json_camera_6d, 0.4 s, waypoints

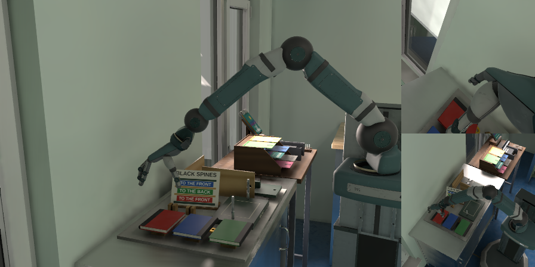R -132 160 1353, -3 99 13, -97 -6 24, 96, tips 15 -17 121, 21 106 124, 4 111 123. Base. Camera 667, -2 -97 -22
{"arm": {"position": [-0.132, 0.160, 1.353], "rotation": [-0.241, 0.123, -0.963, -0.970, -0.058, 0.236], "gripper": 0.096, "thumb": [0.015, -0.017, 0.121], "index": [0.021, 0.106, 0.124], "middle": [0.004, 0.111, 0.123]}, "base": [0.000, 0.000, 0.000]}

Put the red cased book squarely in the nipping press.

{"arm": {"position": [-0.134, 0.256, 1.456], "rotation": [-0.374, 0.092, -0.923, -0.926, -0.097, 0.366], "gripper": 0.096, "thumb": [0.015, -0.017, 0.121], "index": [0.021, 0.111, 0.122], "middle": [0.004, 0.111, 0.123]}, "base": [0.000, 0.000, 0.000]}
